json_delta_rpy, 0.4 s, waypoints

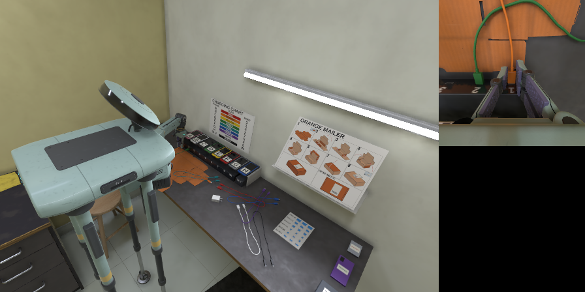R 719 469 793, -1 -1 -100, 0 100 -1, 15. Base. Camera -204 -777 1808, 63 56 -55, 70 -71 8

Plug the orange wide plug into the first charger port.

{"arm": {"position": {"x": 1.6, "y": -0.8, "z": 0.0}, "rotation": {"roll": 0.2, "pitch": -0.7, "yaw": 0.0}, "grip": 0.00}}
